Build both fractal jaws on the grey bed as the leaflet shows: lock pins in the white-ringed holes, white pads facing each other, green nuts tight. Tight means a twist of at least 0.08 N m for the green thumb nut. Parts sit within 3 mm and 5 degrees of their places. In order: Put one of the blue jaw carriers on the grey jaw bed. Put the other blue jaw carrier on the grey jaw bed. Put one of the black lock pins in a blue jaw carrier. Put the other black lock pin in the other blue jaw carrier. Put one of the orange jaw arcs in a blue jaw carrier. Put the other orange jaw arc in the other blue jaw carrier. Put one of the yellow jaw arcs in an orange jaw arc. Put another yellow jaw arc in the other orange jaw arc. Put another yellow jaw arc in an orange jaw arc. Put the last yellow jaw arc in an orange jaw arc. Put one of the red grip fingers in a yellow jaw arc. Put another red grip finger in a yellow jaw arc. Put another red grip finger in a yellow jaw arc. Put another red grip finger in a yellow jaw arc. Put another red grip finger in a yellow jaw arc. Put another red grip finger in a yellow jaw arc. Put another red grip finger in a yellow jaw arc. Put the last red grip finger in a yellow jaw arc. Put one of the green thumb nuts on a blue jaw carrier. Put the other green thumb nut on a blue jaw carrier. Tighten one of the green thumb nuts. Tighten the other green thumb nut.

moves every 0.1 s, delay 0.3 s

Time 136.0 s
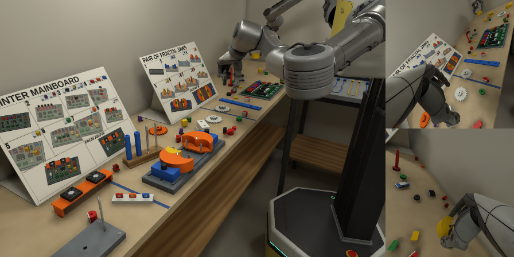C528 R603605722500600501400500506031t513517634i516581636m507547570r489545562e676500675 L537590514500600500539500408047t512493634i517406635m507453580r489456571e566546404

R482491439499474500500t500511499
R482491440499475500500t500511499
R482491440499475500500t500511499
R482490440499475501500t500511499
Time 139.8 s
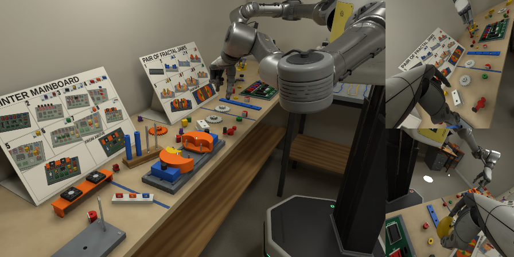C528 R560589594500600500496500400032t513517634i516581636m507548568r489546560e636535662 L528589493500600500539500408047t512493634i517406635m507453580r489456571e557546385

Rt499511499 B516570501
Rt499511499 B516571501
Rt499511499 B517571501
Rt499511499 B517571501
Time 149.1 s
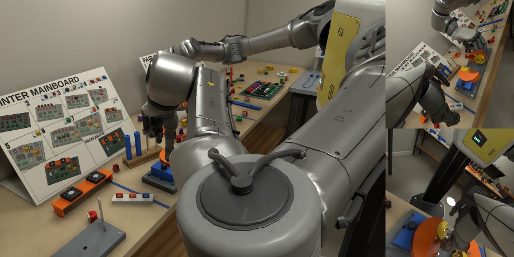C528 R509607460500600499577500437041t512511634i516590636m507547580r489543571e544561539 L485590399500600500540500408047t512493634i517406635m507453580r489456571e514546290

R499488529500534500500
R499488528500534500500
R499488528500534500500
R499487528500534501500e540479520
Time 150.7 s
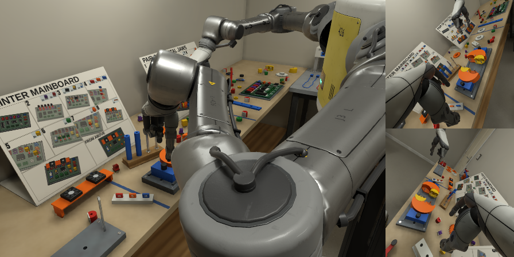C528 R506589501500600500427500431041t512511634i516590636m507547580r489543571e597537567 L485590400500600500540500408047t512493634i517406635m507453580r489456571e514546290

B502487477
B503481465
B504474455
B504469445
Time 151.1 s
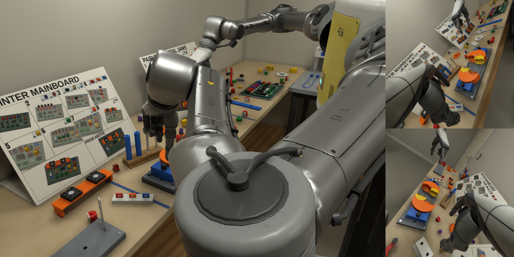C528 R507589503500600500427500432041t512511634i516590636m507547580r489543571e599537569 L485590402500600500539500408047t512493634i517406635m507453580r489456571e512546292

B504464436
B504461429
B505457424
B505455421
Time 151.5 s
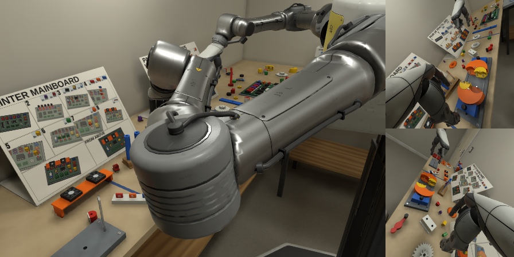C528 R520589526500600500419500442041t512511634i516590636m507547580r489543571e620537579 L485590429500600500527500404047t512493634i517406635m507453580r489456571e499546316

B505454419
B504454418
B504455420
B504458424
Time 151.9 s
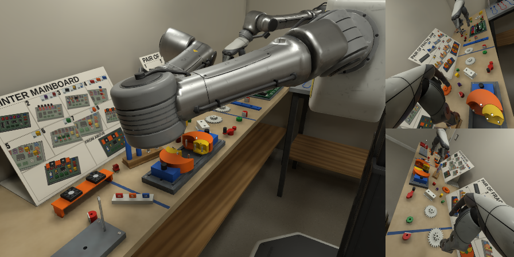C528 R550589561500600500408500460041t512511634i516590636m507547580r489543571e659536592 L495590473500600500506500400047t512493634i517406635m507453580r489456571e484546360

B504461430
B504465437
B504469445
B504475455
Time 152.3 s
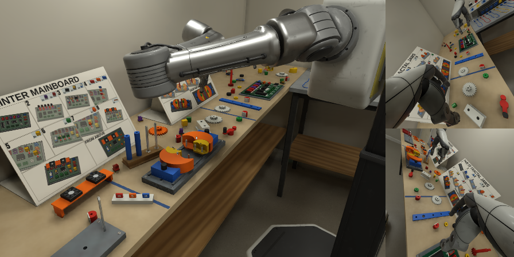C528 R590590590500600500402500483041t512511634i516590636m507547580r489543571e702536595 L516590518500600500482500402047t512493634i517406635m507453580r489456571e479546410

B503481465
B502487477
B501493489
B502497493
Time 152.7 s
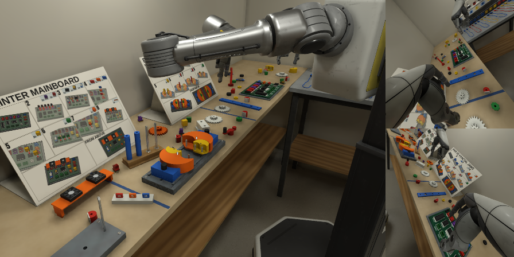C528 R621590605500600500400499499041t512511634i516590636m507547580r489543571e733537591 L537590546500600500467500406047t512493634i517406635m507453580r489456571e482546445

B506496487
B511493476
B516488464
B521484454
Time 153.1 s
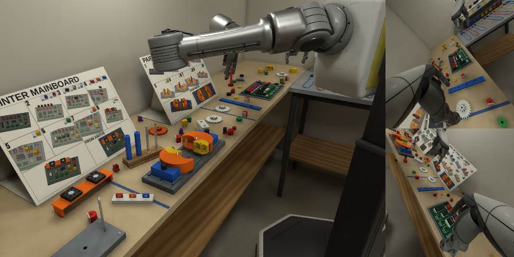C528 R630589608500600500400500504041t512511634i516590636m507547580r489543571e741537590 L543589553500600500462500407047t512493634i517406635m507453580r489456571e484546455

B525481444
B528479436
B531476429
B533473423
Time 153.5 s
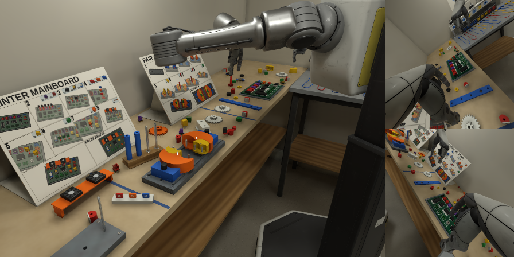C528 R644589616500600500401500513041t512511634i516590636m507547580r489543571e753537587 L552590570500600500453500412047t512493634i517406635m507453580r489456571e485546479

B534472419
B535472418
B535472419
B534472420
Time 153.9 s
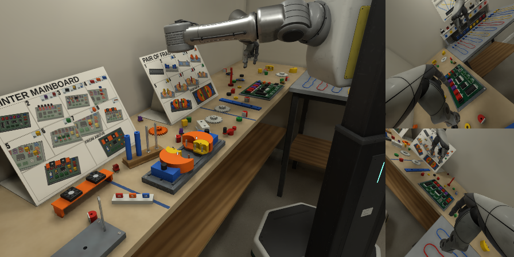C528 R676589628500600500406500533041t512511634i516590636m507547580r489543571e777537578 L576590601500600500437500423047t512493634i517406635m507453580r489456571e492546525

B532473424
B531475429
B528478436
B524481444
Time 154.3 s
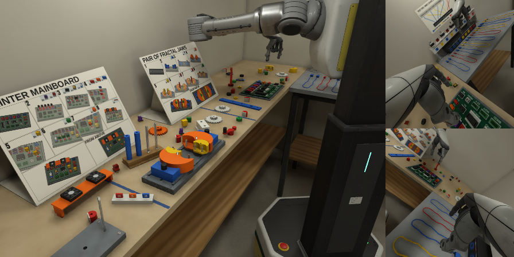C528 R716590634500600500416500554041t512511634i516590636m507547580r489543571e802536561 L613590631500600500420500440047t512493634i517406635m507453580r489456571e513546577

B520485453
B516488464
B511492475
B506496487
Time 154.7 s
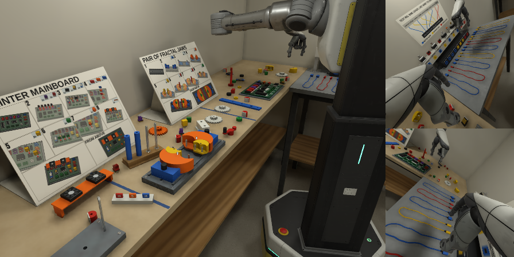C528 R749590631500600500428500569041t512511634i516590636m507547580r489543571e819536543 L647590648500600500410500456047t512493634i517406635m507453580r489456571e538546614

hold
hold
hold
hold
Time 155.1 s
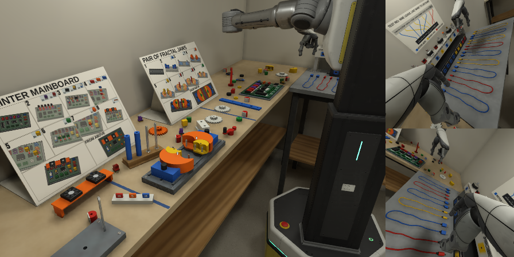C528 R762590628500600500434500575041t512511634i516590636m507547580r489543571e825536535 L662590653500600500407500463047t512493634i517406635m507453580r489456571e550546628

hold
hold
hold
L499500502i499501500
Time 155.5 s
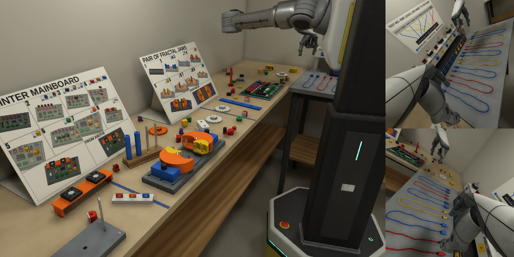C528 R762589628500600500434500575041t512511634i516590636m507547580r489543571e825537535 L661590653500600500407500463047t512493634i517406635m507453580r489456571e551546628

L501505518
L504511537500499500500t500495500i500505500m500500499r500500499
L506515549500498500500t500499500i500502500m500501500r500500501
L507516553t500499500i500502500r500500501
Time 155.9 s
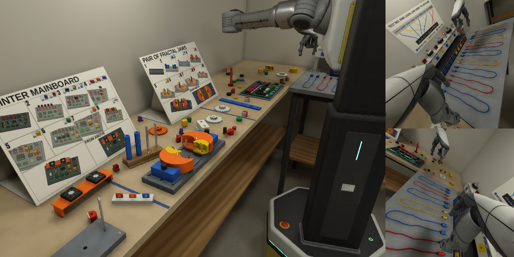C528 R762589628500600500433500575041t512511634i516590636m507547580r489543571e825537535 L661590653500600500407500463047t512493634i516406635m507453580r489456571e551546628

L507516554501498499500t500499500i500499500e523505514
L506516554t500499500e526505515
L505516554501498500500m500499500r500500499
L506517554501498500500
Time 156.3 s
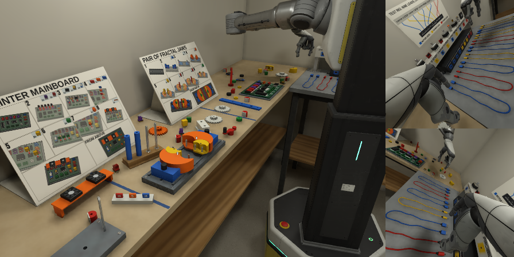C528 R762590629500600500434500575041t512511634i516590636m507547580r489543571e825537535 L664596672500600499408499462043t512491634i516410635m507453580r489457572e557549633

L507516555
L506517554502498500500
L505521546
L504523537
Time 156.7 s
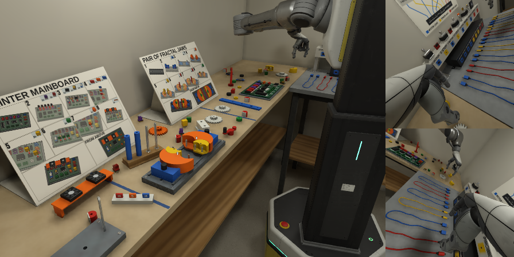C528 R762589628500600500434500575041t512511634i516590636m507547580r489543571e825536535 L667603695500600499408499460043t512490634i516409635m507453580r489456571e568551639

L502523523
L500520512501499500500
L499516504
L499512501
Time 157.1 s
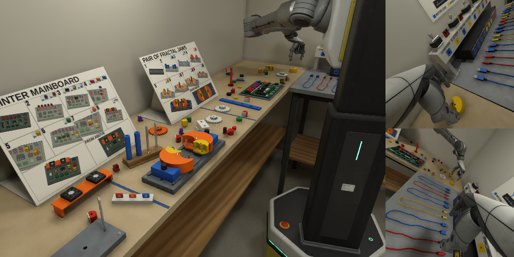C528 R762590628500600500434500575041t512511634i516590636m507547580r489543571e825536535 L669612715500600499409499458043t512490634i516409635m507453580r489457571e582554645

L499508499
L499505499
L500503499
L500502499
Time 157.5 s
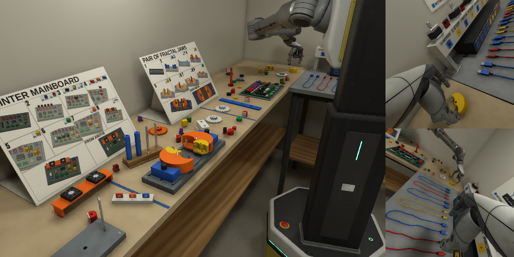C528 R762589628500600500433500575041t512511634i516590636m507547580r489543571e825536535 L670619718500600499409500458043t512490634i516409635m507453580r489457571e587558645

hold
hold
hold
R499479499 L497506500500498500500
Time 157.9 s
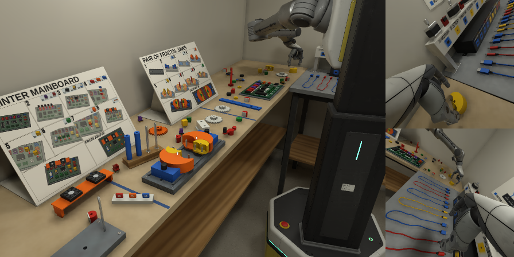C528 R762589628500600500434500575041t512511634i516590636m507547580r489543571e825536535 L670621718500600500409500458043t512490634i516409635m507453580r489457571e587559645

R498459499 L496513501500497500500
R497455499 L497515501
R497464499 L498513500i500502500
R499479499 L499509499t500497500i500505500
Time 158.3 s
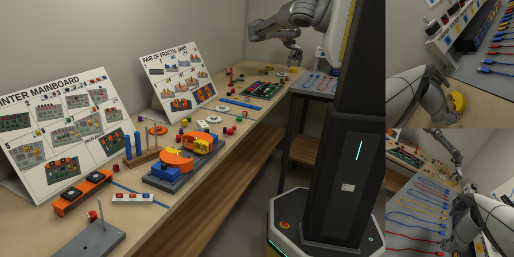C528 R762584628500600500434500575041t512511634i516590636m507547580r489543571e825534535 L669623718500600499410499456043t512490634i516409635m507453580r489457571e587559645

R500491499 L500504499i500505500
R500498499 Lt500497500i500505500
L499499499t500497500i500505500
Li500505500
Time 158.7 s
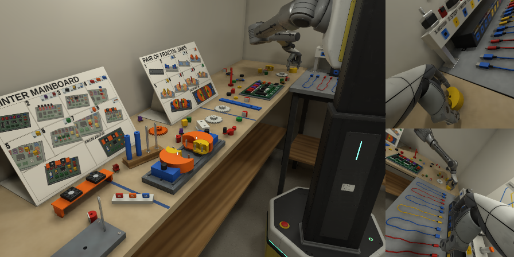C528 R761572628500600500433500575041t512511634i516590636m507547580r489543571e825526535 L669628719500600499410500455040t512488634i516412635m507453580r489457571e588562644

Lt500498500i500505500
Lt500502500i500501500
Lt500498500i501504500m500500499
Lt500492500i501507499m500500497r500500497
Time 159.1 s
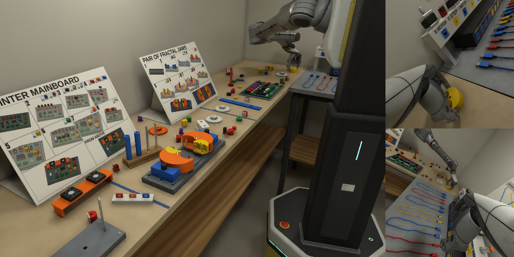C528 R762572628500600500434500575041t512511634i516590636m507547580r489543571e825526535 L669628719500600500411500455034t513486634i516418635m507453580r489457571e588562644

Lt500490499i501510498m500500496
L499496499t500490499r500500497
L499491499t501489499i501511498m500500497r500500497
L499478499t501489499m500500497r500500497e497487504
R499499499 L499465498t501489499m500500497r500500497
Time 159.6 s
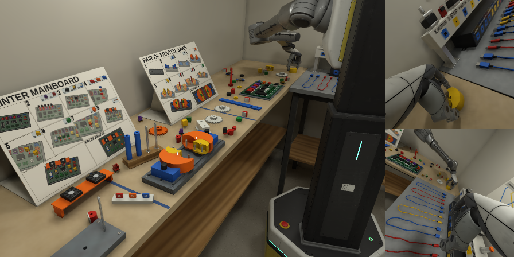C528 R762572628500600500434500575041t512511634i516590636m507547580r489543571e825526535 L669628719500600500411500455033t513485634i517420635m507453577r489456569e588562644

L498456498t501489499m500500497r500499497
L496454496t501489499m500500497r500499497
L490452492500501499500t501489499m500500497r500499497
L483451486t501489499m500500497r500499498
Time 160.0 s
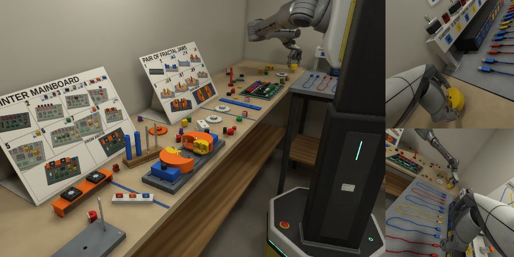C528 R762572628500600500433500575041t512511634i516590636m507547580r489543571e825526535 L669620719500600500411500455033t513485634i517420635m507453574r489456565e586558645

L477452481500502500500t501489499m500499497
L473452478499503500500t501489499r500498499e470472492
L472453477499503500500
L472452478499503500500
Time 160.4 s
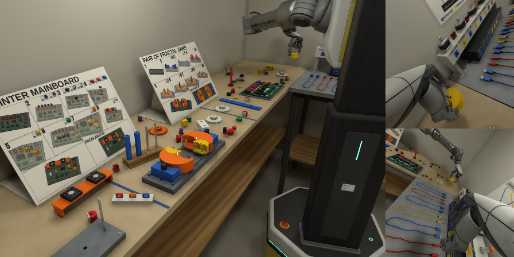C528 R762572628500600500433500575041t512511634i516590636m507547580r489543571e825526535 L665601716500600501410501456033t513485634i517420635m507452570r489455561e578549644

L473453477
L472453477499502500500
L472453477499503500500
L473454478499503500500
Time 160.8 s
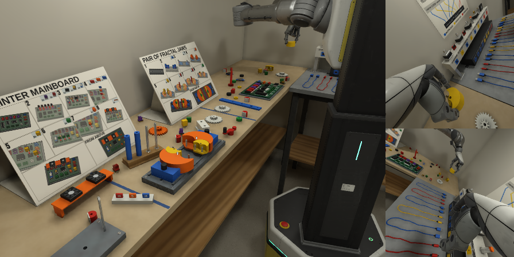C528 R761572628500600500434500575041t512511634i516590636m507547580r489543571e825526535 L654581707500600501409501459033t513485634i517420635m507452568r489453560e564537639

L478461482
L483471486498502500500
L491484492
L496494497
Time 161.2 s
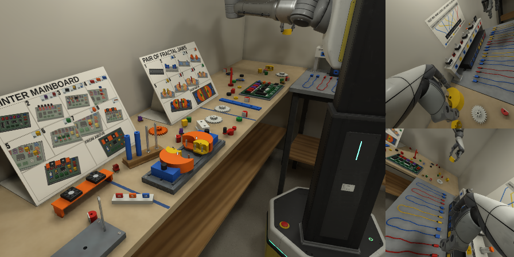C528 R761572628500600500433500575041t512511634i516590636m507547580r489543571e825526535 L643562698500600501407501462033t513485634i517420635m507451568r489453560e553527632

hold
hold
hold
hold
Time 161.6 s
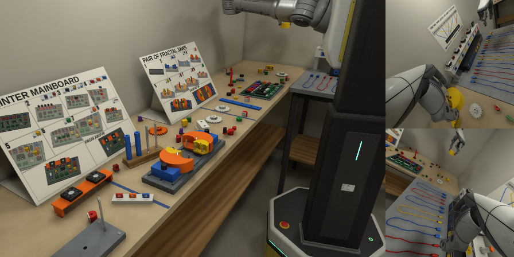C528 R761572628500600500434500575041t512511634i516590636m507547580r489543571e825526536 L638555694500600500407500464033t513485634i517420635m507452568r489453560e550523629

L500499499
R500499498
hold
hold
hold
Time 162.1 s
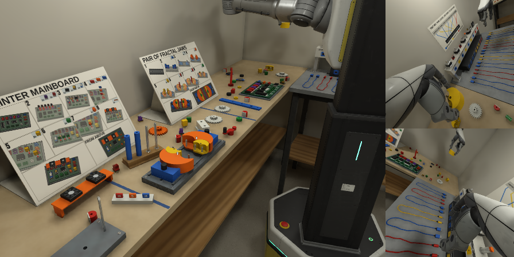C528 R761572628500600500433500575041t512511634i516590636m507547580r489543571e825526536 L638554694500600500407500464033t513485634i517420635m507451568r489453560e550523629

B500500502
B500500507
B500500515
B500500523
B500500532
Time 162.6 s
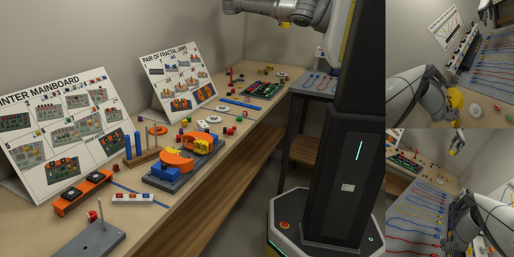C528 R761572629500600500433500574041t512511634i516590636m507547580r489543571e825526536 L638555694500600500407500463033t513485634i517420635m507451568r489453560e550523629

B500500540
B500500547
B500500554
B500501561
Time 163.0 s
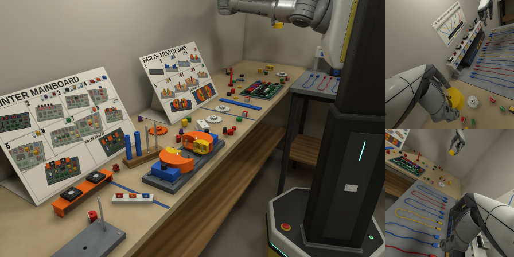C528 R753572635500600500428500569041t512511634i516590636m507547580r489543571e824526545 L625555691500600500410500456033t513485634i517420635m507451568r489453560e544523622

B500501566
B500500571
B500500576
B500500580
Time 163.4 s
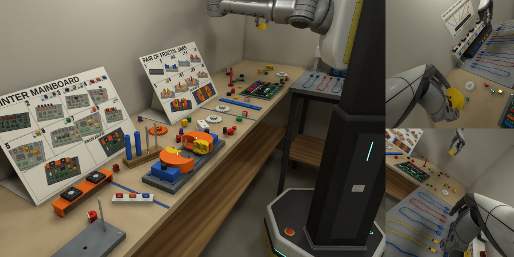C528 R733572648500600500417500556041t512511634i516590636m507547580r489543571e819526569 L598554682500600500418500442033t513485634i517420635m507451568r489453560e530523602

B500501582
B500501584
B500501586
B500500587
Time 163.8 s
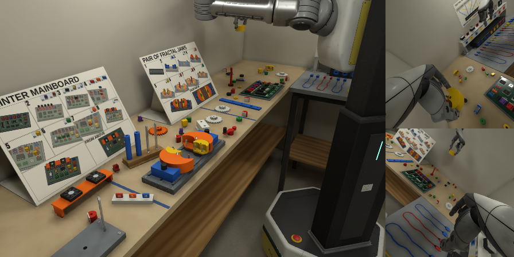C528 R704572660500600500407500537041t512511634i516590636m507547580r489543571e805526601 L564555663500600500433500426033t513485634i517420635m507451568r489453560e516523570

B500500586
R501499499 B500500584
B500501583
B500501580
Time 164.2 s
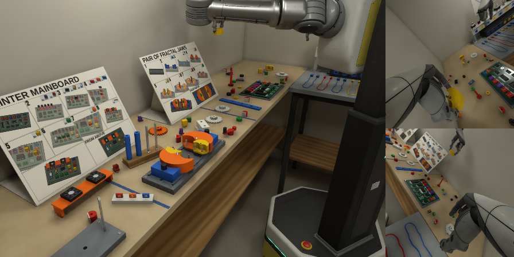C528 R668572664500600500401500512041t512511634i516590636m507547580r489543571e781526633 L532555633501600500454500411033t513485634i517420635m507452568r489453560e509523531

B499500576
B499500571
L502498499500500501500 B500500567
B500500561
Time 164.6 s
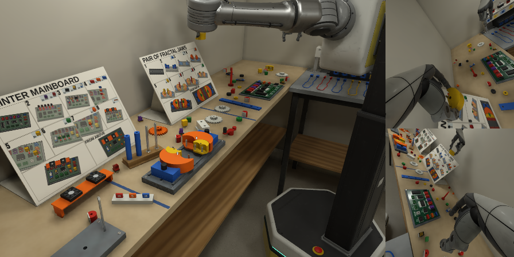C528 R634572661500600500401500489041t512511634i516590636m507547580r489543571e751526657 L510555598501600500476500403033t513485634i517420635m507452568r489453560e511523493

B500500554
B500501547
B500501540
B500500533
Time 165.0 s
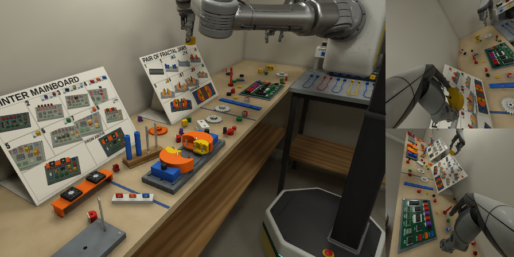C528 R609572652500600500405500470041t512511634i516590636m507547580r489543571e723526671 L498554567500600500495500400033t513485634i517420635m507451568r489453560e520523463

B500500524
B500500516
B500500507
hold
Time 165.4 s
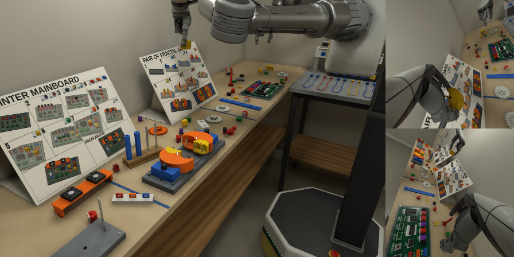C528 R595572645500600500408500460041t512511634i516590636m507547580r489543571e705526677 L494555548500600500506500400033t513485634i517420635m507452568r489453560e528523446

hold
R509507517500505500500t500499500i500501500
R517515535500510500500
R523519545500513500500
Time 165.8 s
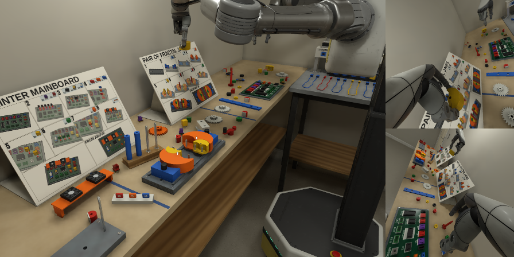C528 R593572644500600500409500458041t512511634i516590636m507547580r489543571e700526678 L494554545500600500508500400033t513485634i517420635m507451568r489453560e530523442

R523520547500514500500
R523520548501514500500
R523520548501514500500
R523520548501514500500
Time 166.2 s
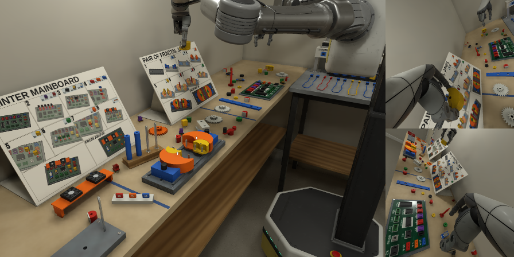C528 R599578658500600500404500471042t512510634i516591636m507547580r489543571e709521675 L494554545500600500508500400033t513485634i517420635m507451568r489453560e530523442

R523521548500515500500
R523521548500515500500
R523520547501514500500
R523520548501514500500
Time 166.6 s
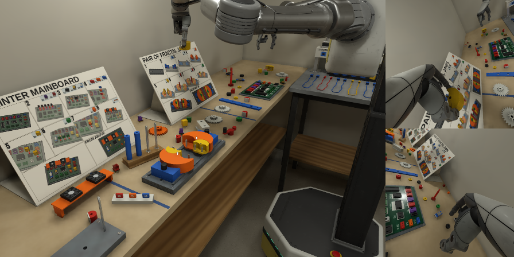C528 R608587679500600500400500491043t512510634i516591636m507547580r489543571e717513671 L494554545500600500508500400033t513485634i517420635m507451568r489453560e530523442

R523520548501514500500
R522521547501514500500
R522520547501515499500
R522521547501515499500
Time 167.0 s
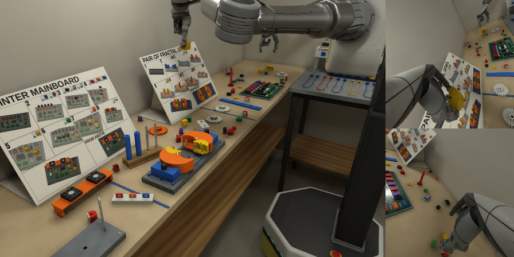C528 R618596699500600499401500512043t512510634i516591636m507547580r489543571e720512669 L494554545500600500508500400033t513485634i517420635m507451568r489453560e530523442

R522521546501514500500
R519524540501512500500
R515527531501509500500
R508526518501506500500
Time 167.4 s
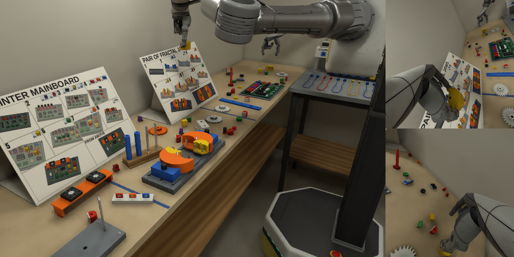C528 R627605720500600499405500533043t512510634i516591636m507547580r489543571e720518670 L494554545500600500508500400033t513485634i517420635m507451568r489453560e530523442

R504521509
R501515502e494513503
R500511499501501500500
R500507498
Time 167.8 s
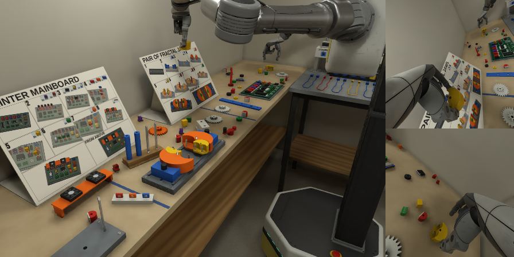C528 R632616731500600499410500543043t512510634i516591636m507547580r489543571e719528672 L494554545500600500508500400033t513485634i517420635m507452568r489453560e530523442

R500505498 Lt502488499i500510499
R500502499
R500501499
hold
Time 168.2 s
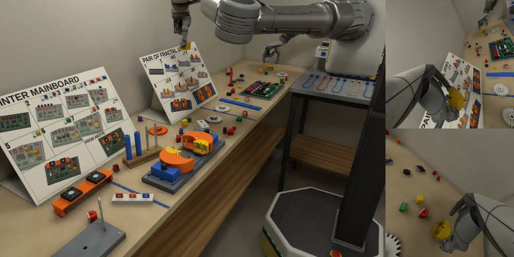C528 R632621732500600500410500544043t512510634i516591636m507547580r489543571e718531672 L494554545500600500508500400033t513485634i517420635m507451568r489453560e530523442

hold
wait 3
R499499498
hold
hold
